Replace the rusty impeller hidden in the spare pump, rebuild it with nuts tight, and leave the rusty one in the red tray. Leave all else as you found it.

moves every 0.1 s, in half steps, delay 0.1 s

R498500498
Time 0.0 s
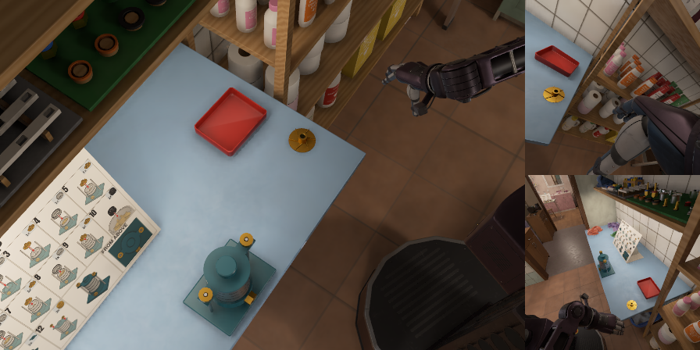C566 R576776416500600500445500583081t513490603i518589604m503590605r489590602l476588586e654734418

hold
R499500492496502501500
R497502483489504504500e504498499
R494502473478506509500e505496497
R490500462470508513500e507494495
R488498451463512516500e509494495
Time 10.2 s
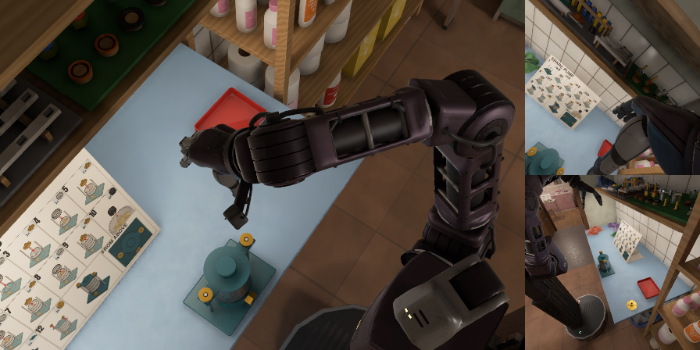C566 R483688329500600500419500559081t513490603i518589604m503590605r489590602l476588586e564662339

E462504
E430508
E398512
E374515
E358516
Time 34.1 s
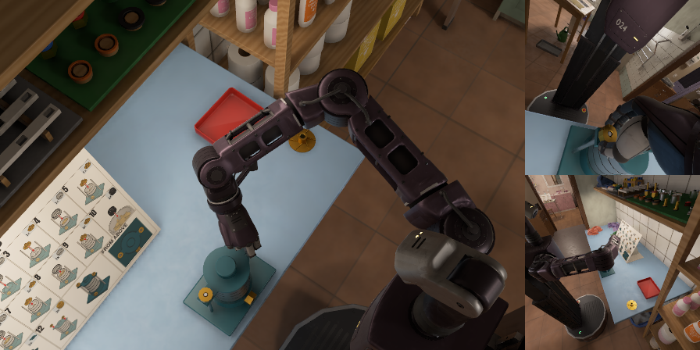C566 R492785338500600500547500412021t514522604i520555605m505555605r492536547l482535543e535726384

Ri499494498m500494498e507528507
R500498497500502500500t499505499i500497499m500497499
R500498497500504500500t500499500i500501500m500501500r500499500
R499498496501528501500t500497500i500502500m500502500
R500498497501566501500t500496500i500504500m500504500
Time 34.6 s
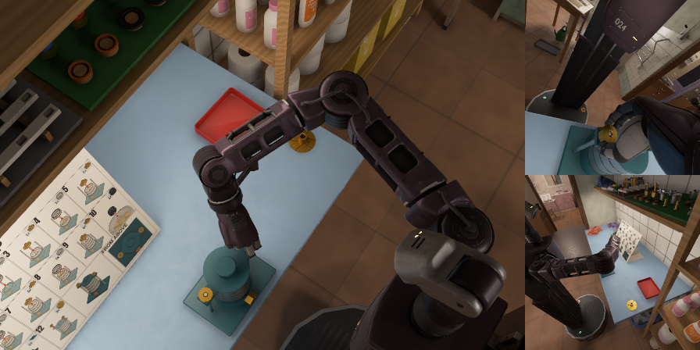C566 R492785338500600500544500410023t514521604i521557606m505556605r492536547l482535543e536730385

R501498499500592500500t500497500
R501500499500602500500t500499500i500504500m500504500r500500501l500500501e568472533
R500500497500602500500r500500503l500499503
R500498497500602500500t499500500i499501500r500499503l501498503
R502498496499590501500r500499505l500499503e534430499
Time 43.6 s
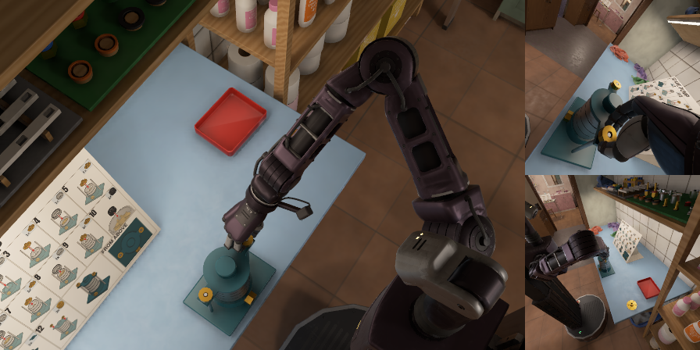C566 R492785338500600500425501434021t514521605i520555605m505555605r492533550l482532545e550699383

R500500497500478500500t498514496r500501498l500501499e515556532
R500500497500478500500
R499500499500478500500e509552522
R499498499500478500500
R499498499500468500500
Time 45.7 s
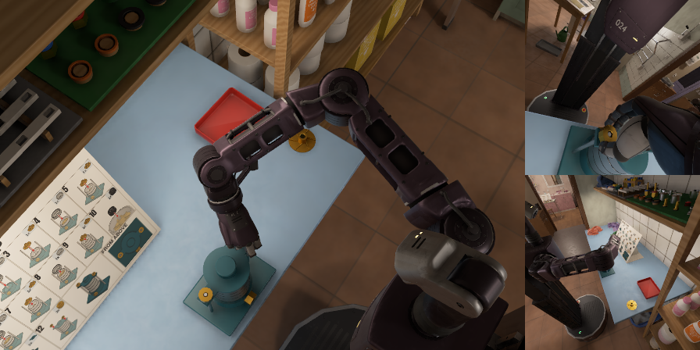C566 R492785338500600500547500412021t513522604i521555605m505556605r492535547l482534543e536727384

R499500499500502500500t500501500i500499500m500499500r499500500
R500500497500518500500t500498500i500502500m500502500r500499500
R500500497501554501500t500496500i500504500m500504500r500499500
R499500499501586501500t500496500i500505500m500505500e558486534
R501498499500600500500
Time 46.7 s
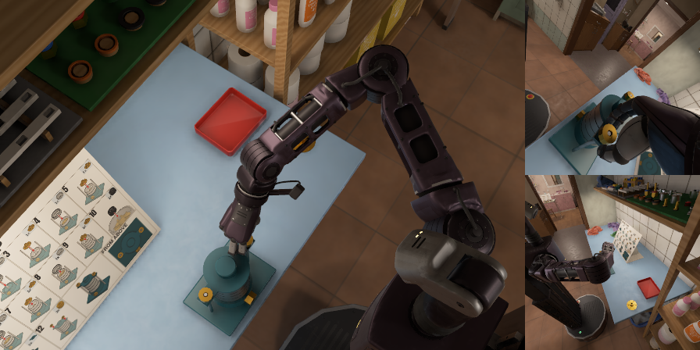C566 R491785338500600501447501415032t512517605i520561606m505562606r492534551l482533547e554719392

R502500496500560500500r500500503l501500503e503460489
R503500495500566500500e511522512
R500500497500574500500e509558522
R497498503501582501500
R497498500501592501500
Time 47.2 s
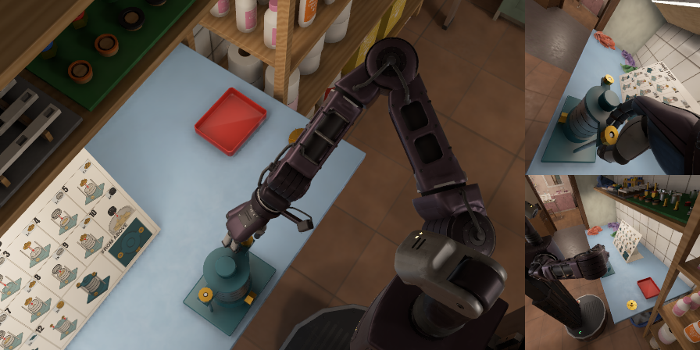C566 R492785337501600500409501459032t512517605i520561606m505562606r492534555l482533550e556716392

R496496496500584503500
R496498496500550503500
hold
hold
hold
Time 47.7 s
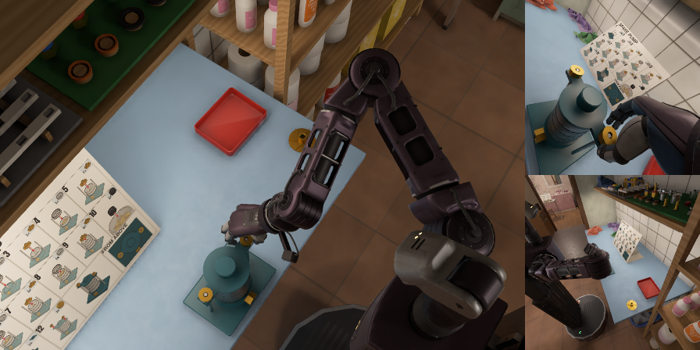C566 R492785338500600500401500512032t512517605i520561606m505562606r492534556l482533550e549721391

Rt500504500i500496500m500496500
Rt500506500i500494500m500494500
Ri500494500
Rt500501500i500494500m500494500
R500500497500496500500i500494500m500494500
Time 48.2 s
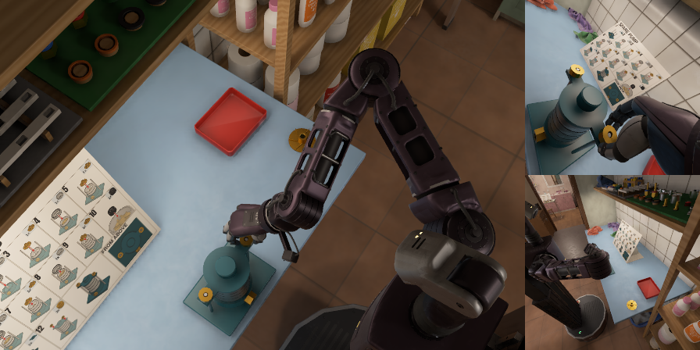C566 R492785338500600500401500512024t512520605i520556606m505557606r492534556l482533550e549721391

R500500497500488500500t500505499i499498499m500498499
R501500499501456499500t501511498i499497499m500497498r500500498l500500499e528490510
R503500497501424499500t501517496i499495498m500495497l500500498
R501500499499414499500i499493498m500494497r500500497
R500500497499420499500t500513496m500493497l500500498e517456495
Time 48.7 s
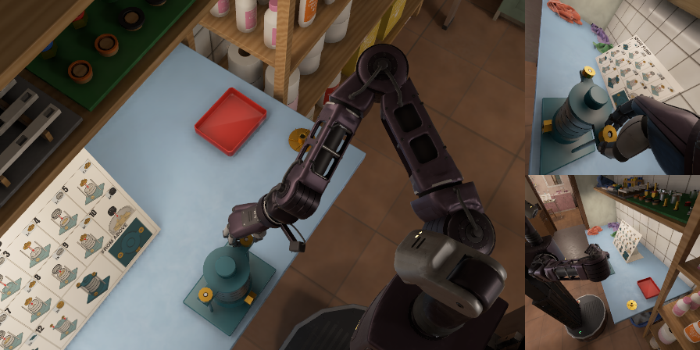C566 R492785338501600501401501483021t513522605i520555606m505556606r492534554l482533549e554719392

R500498497500428500500r500500498l501500498
R499498499500432500500r500500498e499490496
R499498499499434501500r500500498l500500498e501550513
R499498499499430501500
R499498499500418500500m500494498r499500498l500500498
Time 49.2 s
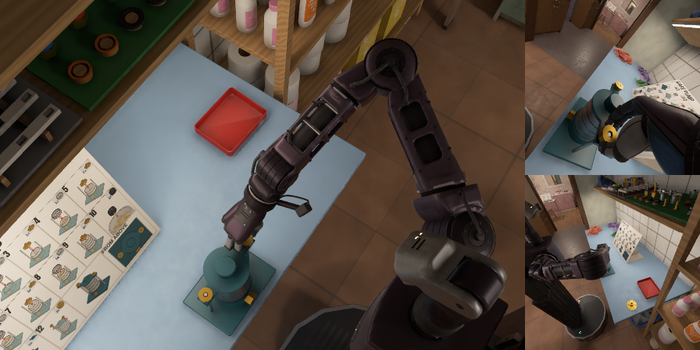C566 R492785338501600501431501427021t513522604i520555605m505555605r492534551l483533546e556717392

R500498497500406500500
R500498497500398500500t499513497r500500498l500501498
R500498497500398500500e434534471
R500498497500396500500e426498459
R500498497501406499500t498513497r500501499l500501499e426462451
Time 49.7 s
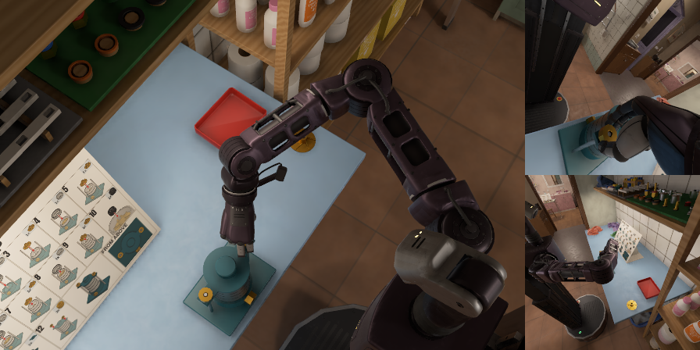C566 R492785338500600500504500400021t514522604i520556606m505556605r492534549l482534544e546731390

R500498497501442499500
hold
hold
R500498497503498500500r499501499
hold
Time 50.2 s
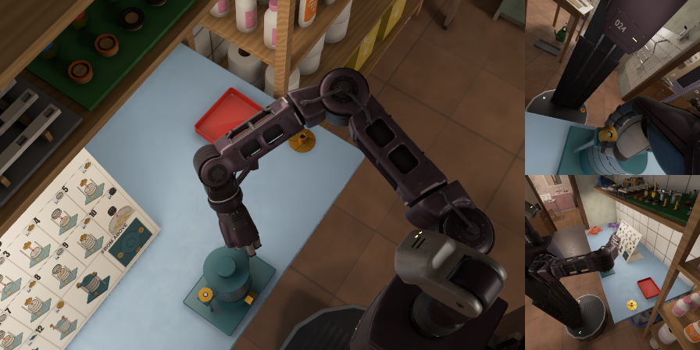C566 R492785338500600499546499411021t513522605i520555606m505556605r492534548l482535543e536727384

hold
Re504516504
Rt499512497r500501500e501528504
R500498497500502500500t499506499i499496499m500497499
R500498497500504500500t500499500i500501500m500501500r500499500
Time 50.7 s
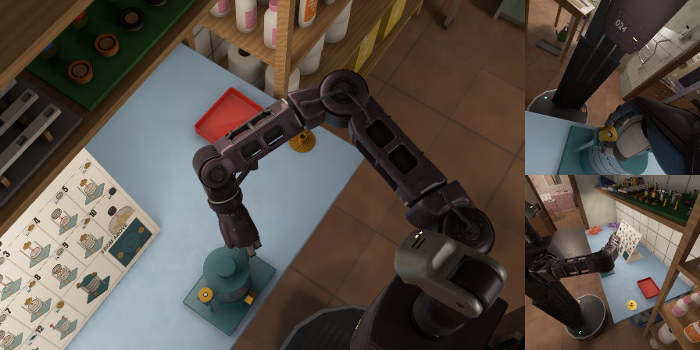C566 R492785338500600500547500412021t513522605i520555606m505556605r491535547l482535543e536729385

R500498497500528500500t500498500i500503500m500502500r500499500
R500500497501566501500t500496500i500504500m500504500
R500500497501592501500t500495500i500506500m500505500r500500501l500499502
R501498499500600500500t500497500i500504500r500499503l500499503e568474533
R501498499500602500500i500502500r500499506l501498503
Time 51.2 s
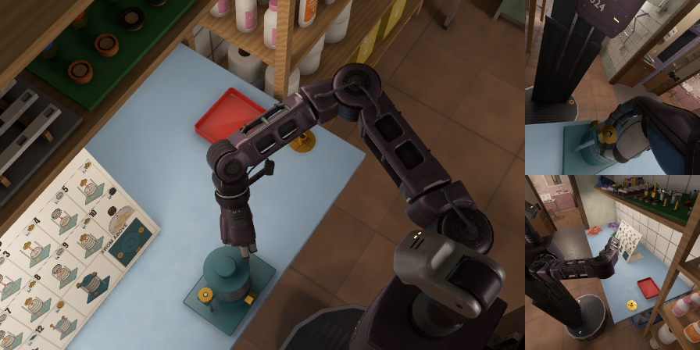C566 R492785338500600501509501400029t513518605i520560606m505560606r491535547l482535543e544729390

R502500496500602500500l501499504
R500498494499594501500t500501500l500500503e537434502
R502498496499578501500r500500502
R502498496500566500500r500500502l500500501e506442486
R502500496500566500500l501499502e507490499
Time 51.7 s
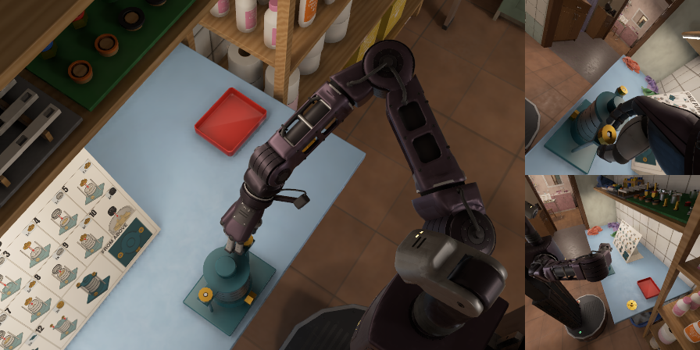C566 R492785338500600501433501426032t513517605i520562606m505562606r491534553l482533548e555715392

R502500496500572500500
R500500500500582503500r500500501
R497498500500592503500
R496496498500594503500
R496498496501566501500
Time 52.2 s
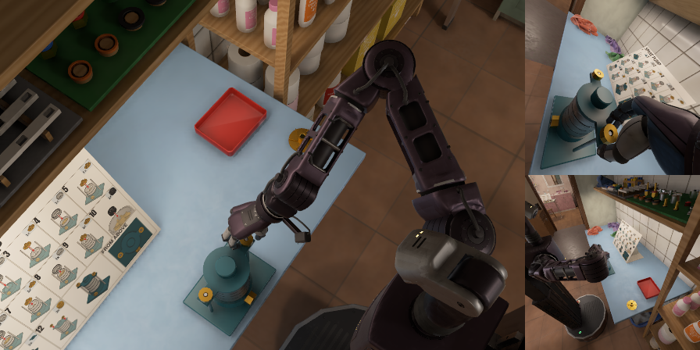C566 R492785338501600500401501483032t513517605i520562606m505562606r492534555l482532550e554718392

hold
hold
R501500499500500500500
hold
Rt500506500i500493500m500494500
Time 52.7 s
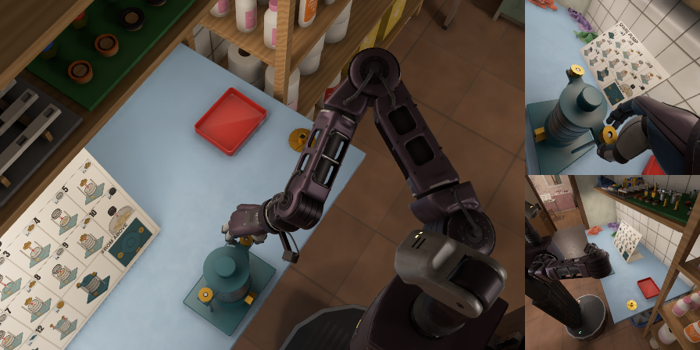C566 R492785338500600500401500512032t513517605i520562606m505562606r492534555l482532550e549721391

hold
Rt500506500i499493500m500494500
R500500500t500501499i499493499m500494499
R500500500500498500500t500504499i499497499m500498499
R501500499500496500500t501509497i499496498m500496498r500500499l500501499
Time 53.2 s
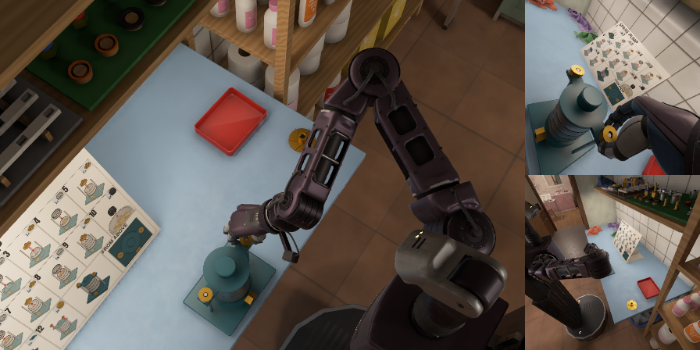C566 R492785338500600500401500512023t513520605i520555606m506557606r492534555l482532550e549721391

R501500499500478500500t501515496i499494498m499495498r500500497l500500498e517488504
R501500499501442499500t501516496i499492498m499493498
R500498497501418499500l501500498
R500498497499416499500r500500498l501501498
R500500497499424499500t499513496m500493497r500500498e508456490
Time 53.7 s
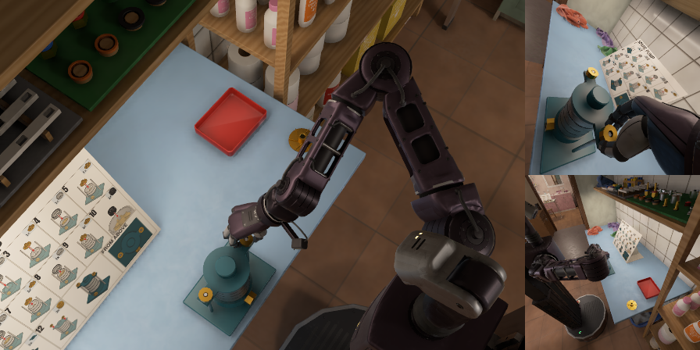C566 R492785338501600501402501478021t514523604i520555606m505556606r492534553l482533548e554718392

R499500499500432500500r500500498l500500498e499466490
R497498500500436503500e503516506
R499498499499436501500r500500498l500500498e505566520
R500498500500430500500
R499498499500416500500
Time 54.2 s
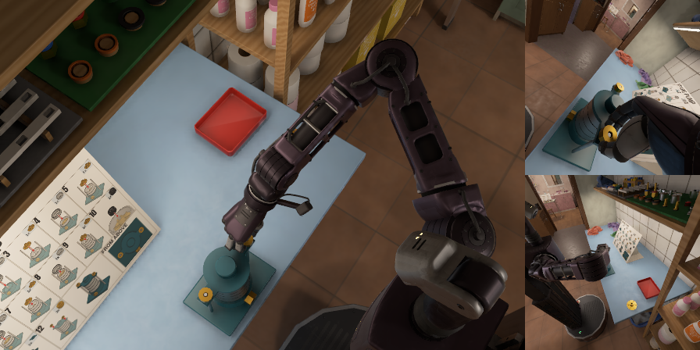C566 R492785338500600501433501426021t513522604i520555606m505555605r492533550l482533545e556718393

R499498499500406500500t498514497r500501498l500501499
R499498499499400499500e440544478
R499498499499396499500e431522468
R499498496500396500500e423490456
R499498496501412499500e432470454
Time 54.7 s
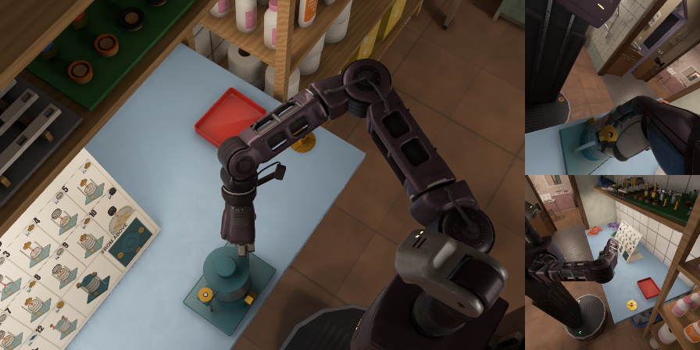C566 R492785338500600500508500400020t513522605i520555606m505556605r492534548l482534544e545730390

R499498496501448499500r500501499l500501499
hold
hold
hold
hold
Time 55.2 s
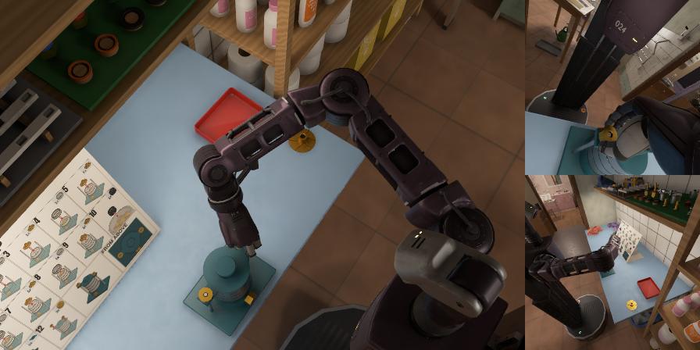C566 R492785338500600500547500412021t513522605i520555606m505556605r492535547l482535543e536727384

Re504516504
Rt498512497i499493498m501495499r500501500e501526504
Rt499505499i500497499m500498499
R500498497500506500500t500499500i500501500m500501500r500499500
R500498497501536501500t500497500i500503500m499503500r500499500
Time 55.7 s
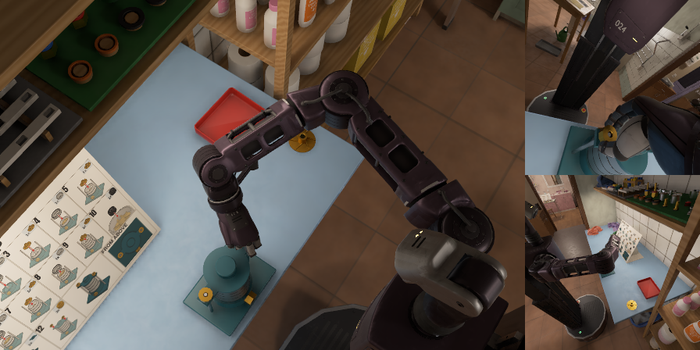C566 R492785338500600500547500412021t513522605i521555606m505556605r492536547l482535543e536730385

R500500497503572500500t500496500i499505500m500505500
R501500499501594499500t500495500i499506500m500505500r500500503l500499503
R501500499500602500500t500497500m500503500r500499503l500499502e572476535
R501498499500604503500t500499500i500502500m500501500r500499506l501498505
R500498497500602503500l500500503e550442511
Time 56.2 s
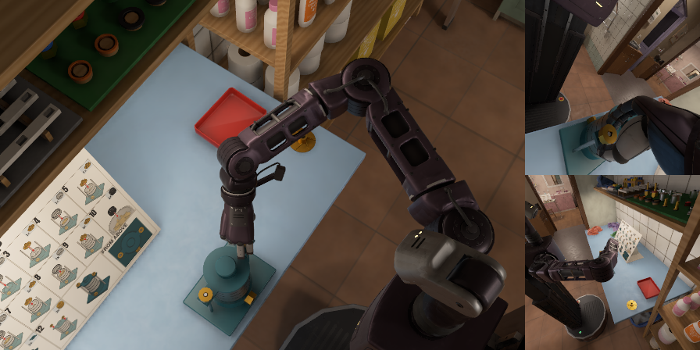C566 R492785338501600501488501401033t513516605i520562606m505561605r492535549l482534545e548728391

R502498496499588501500i500499500r500499503
R502498496499574501500m501500500r500500502l500500501
R502498496500566500500r500500502l501499502e508444488
R502500496499568499500l501499502e504492499
R500500497499574499500l500500501
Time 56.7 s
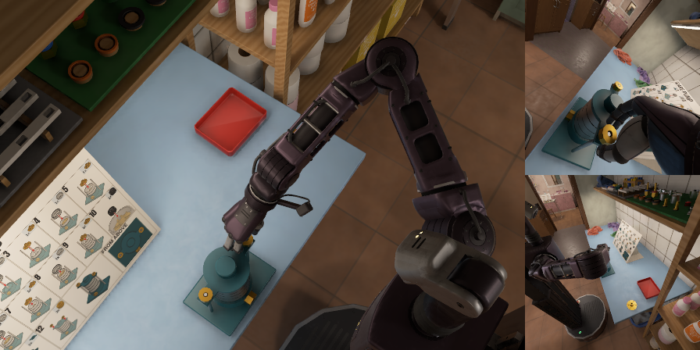C566 R492785338500600501423501436033t513516605i520562606m505562605r492533554l482534548e555712391

R497498500501582501500l500500501
R497498500501592501500
R497498497500590503500
R497498497500558503500
R497498497501522501500
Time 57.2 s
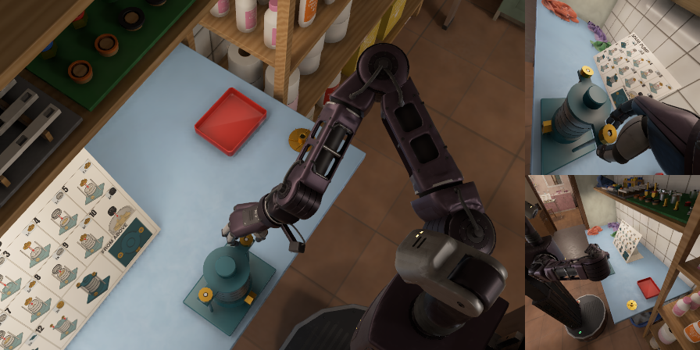C566 R492784338501600500400501502033t513516605i520562606m506562605r492534555l482533550e551720391

R500500497
hold
Rt499503500i500497500m500499500
R500500497t499507500i500493500m500495500
hold
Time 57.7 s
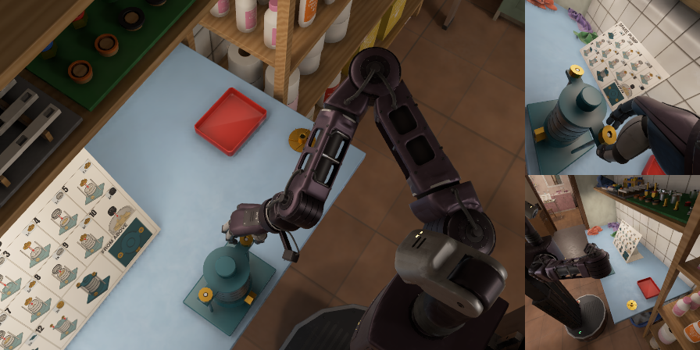C566 R492784338500600500401500512032t513517605i520561606m506561605r492534555l482533550e549720391

Rt500506500i500493500m500495500
Rt500501499i500498499m500495500
R500502497500498500500t500504499i500496499m500499500
R500502497500496500500t501510497i499494498m499497498r500500499l500500499
R501500499500470500500t501516496i499492498m499496498r500500498l500500498e521494505
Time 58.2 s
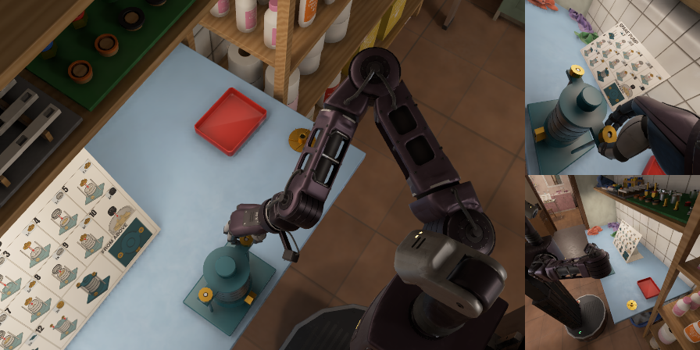C566 R492785338500600500401500511023t512521605i520556606m506556606r492534555l482533550e549720391

R501500499500434497500m500495498r500500497
R501500499500416497500l501500498
R500500497500420500500t501514496i498491498m500494498r500500498l501500498e525464501
R500500497499426501500t501515496r500500498e504450486
R499500499500432500500i498490497r500500498l500500498e498474491
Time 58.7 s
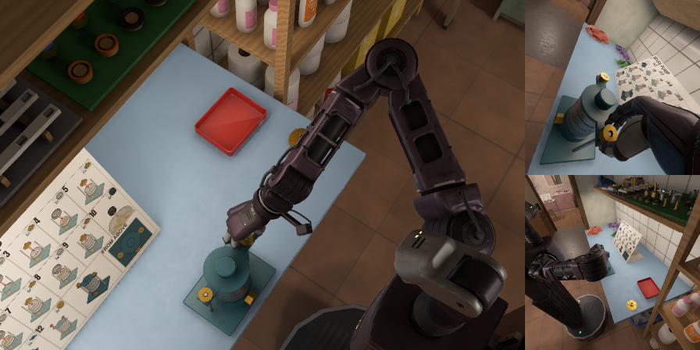C566 R492785338501600501410501456021t513523604i520556606m505556605r492533552l483533547e556716392

R499498499500436500500t501514496r499500498l500500498e500532508
R499498499499436501500e502576520
R499500499499428501500t500515496r500500498l500500498
R500500497500414500500
R500500497501402499500
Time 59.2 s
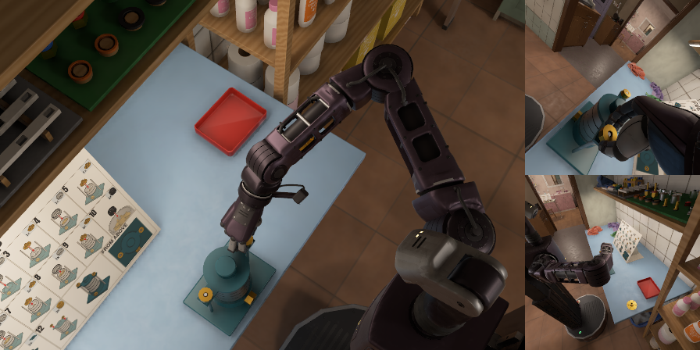C566 R492785338500600500451500413020t513523605i520555606m505556605r492533549l482533544e555723394

R500500497500396500500e438534475
R500498497500398500500r499501499l500501499e432510467
R500498497500396500500e424484455
R499498496500418500500e437470457
R499498496501458499500
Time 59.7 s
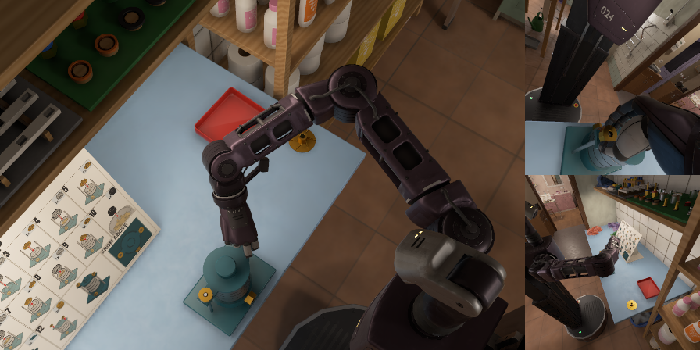C566 R492784338500600499537499407021t513522605i520555606m505556605r491534548l482534543e540729387

R500498497503488500500t499515496r500501499l500501500
hold
hold
hold
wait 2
Re500518503
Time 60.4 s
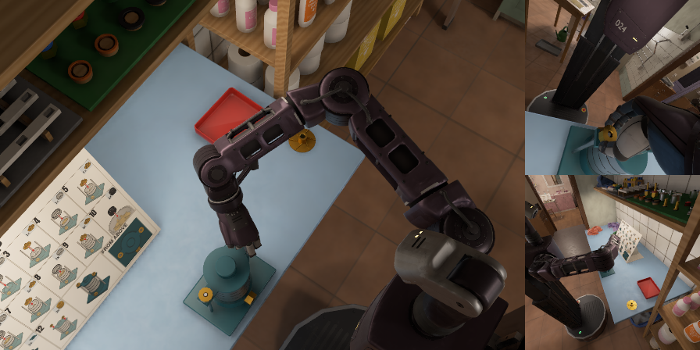C566 R492784338500600500547500412021t513522605i520555606m505556605r491535547l482535543e536726384

Re501526504
Rt499508498i499495499m500497499r500501500
R499500496500502500500t501500500i500499500m500499500r500500499e503514503
R499500496500526500500t500498500i500502500m500502500r500499500e516508512
R500500497500562500500t500496500i500504500m500504500r500499500
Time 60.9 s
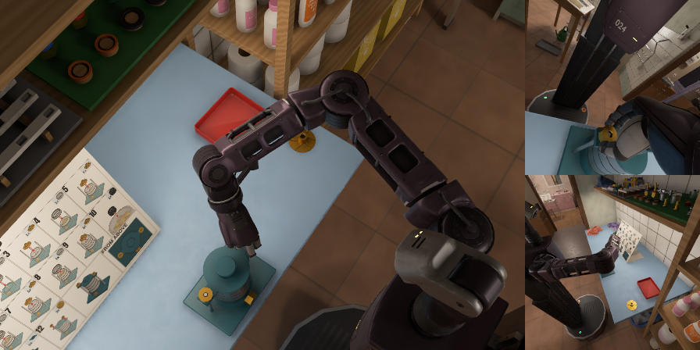C566 R492784338500600500546500411022t513522605i520556606m505556605r491535547l482535543e536730385

R501500499501590501500t499495500i500506500m500506500r500500501l500500501e562486536
R501498499500600500500i500505499m500504500r500501504l500500503
R502498496500602500500t500499500i500502500r500499504l500499503e564460526
R502498496500602500500r500499503l501498505
R502498496499594501500r500499505l501498503
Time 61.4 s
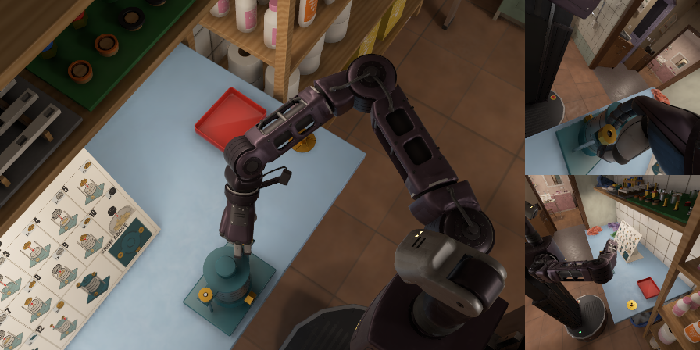C566 R492785338501600501476501403033t512516605i520562605m505561605r492535550l481535545e550726392

R500498497500578503500r500500504
R500500497500568500500i500500499l500500501
R503500495499566499500l500500502e506476495
R503500495500572500500r500500501
R500498500501580501500
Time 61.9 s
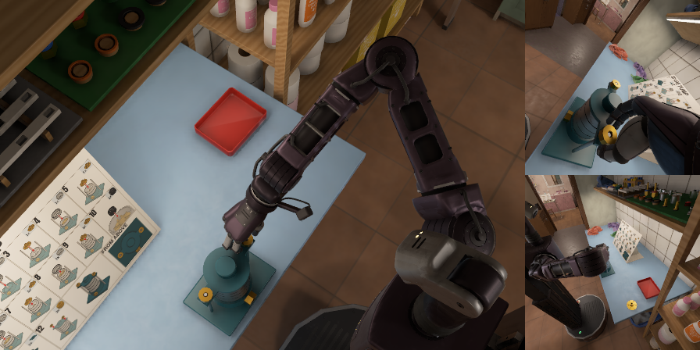C566 R492785337501600501419501441032t513517605i520561605m505561605r492534555l482533549e555712391

R496498501500590503500
R496498498500594503500
R496498496500568503500
R497498497501532501500
hold
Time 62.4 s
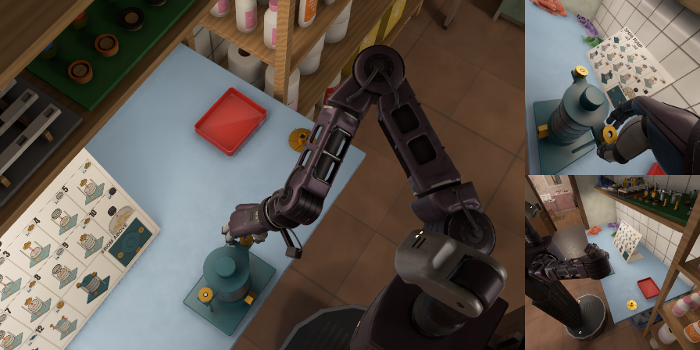C566 R492784338500600500400500509032t513517605i520562605m505561605r492534556l482533550e550720391

R501500499
hold
Rt500506499i500496500m500495500
hold
R500500497t500506500m500495500
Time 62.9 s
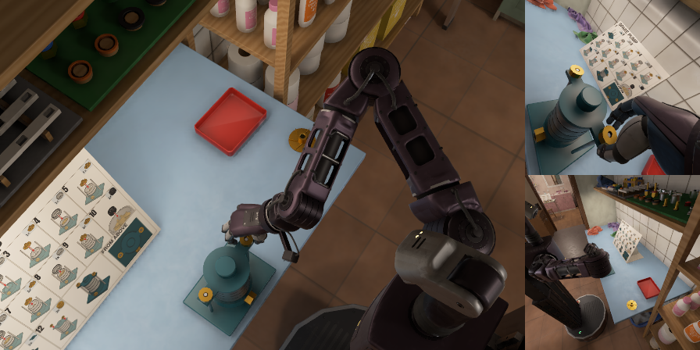C566 R492784338500600500401500512030t513518605i520561605m505561605r492534556l482533550e549720390

R500500497500498500500t500499500i500496500m500495500
Rm501500500
R500500497500496500500i500496501
R500500497500482500500i500496501
R501500499500446497500t500501500i499499500m500499500e535488512
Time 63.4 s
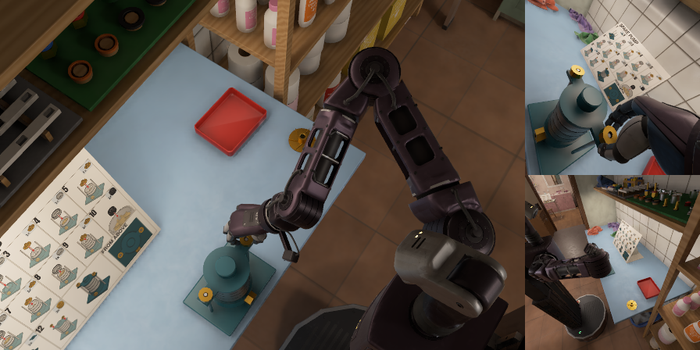C566 R492784338500600500401500511025t513519605i520556605m506557606r492534556l482533550e549720390

R501500499500420497500t500506499i499498499m499496499r500500499l500500499
R501498499500416500500t501511498i499496498m499494498r500500498l500500498
R502498496499422501500t501514496i499493497m500493497r500500497l501500498e512450489
R500498497499432501500t500512497i499492498l501500498e499460487
R499498499500436500500t500512497i499491498m500492498r500500498l501501498e501510504
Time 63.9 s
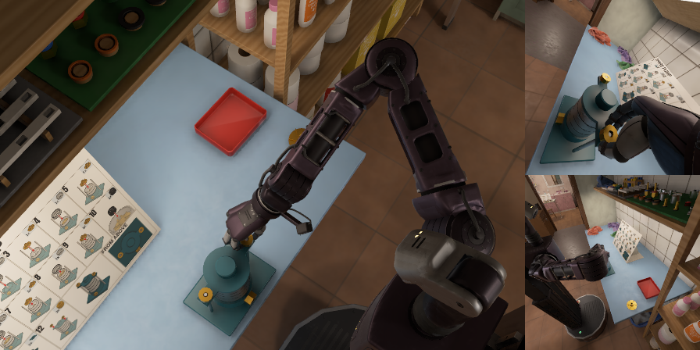C566 R492785338501600501412501453022t513522604i520556605m505556605r492534554l482533549e555714391

R497496497500436500500i499492498r500500498e506562522
R499498499499432501500t500513497r500500498l500500498
R499498499500418500500r500500498l500500498
R500498497500406500500
R500498497500398500500t499513497m500493497r500500498l500500498
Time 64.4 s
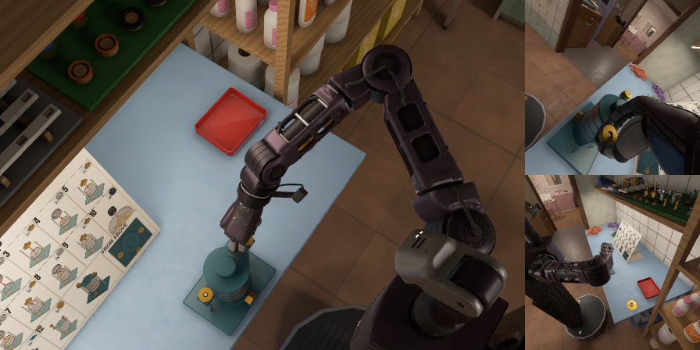C566 R492785338500600501454501411021t514522604i520555606m505555606r492534551l482533546e554724393

R500498497500396500500e431520468
R500498497500396500500e424492458
R500496497501408499500t498513496r500501499l500501499e432466454
R499492496501446499500e455462465
R500490497e481470482
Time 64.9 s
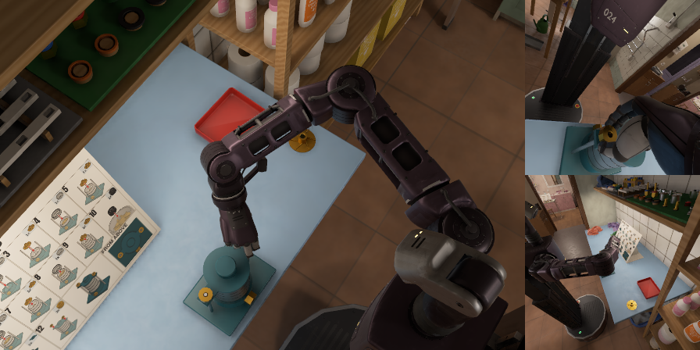C566 R492784338500600500539500408021t514521605i520555605m505555605r492534549l482534544e538728386

R500490497
Ri499493498r499501499l500501499
hold
hold
hold
